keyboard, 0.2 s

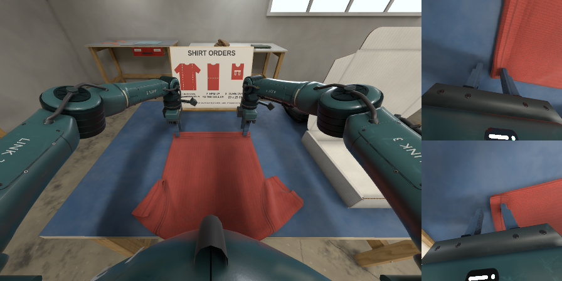R 155 401 522, -1 100 0, 0 0 -100, 40. L -152 404 519, 1 100 0, 0 0 -100, 40. Base. Head 0 42. Camera 426, 0 67 74, 100 0 0

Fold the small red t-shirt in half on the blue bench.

R> r1 w5 i1 L> w5 i1
